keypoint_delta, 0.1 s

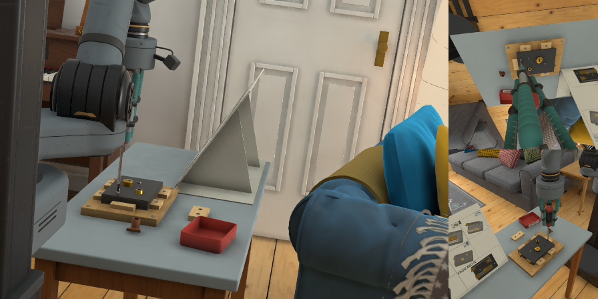R -165 357 1481, 0 100 -1, -49 0 87, 28. Camera 529, 3 24 97, 99 -12 0

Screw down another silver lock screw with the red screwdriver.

R500505500486500524514500476
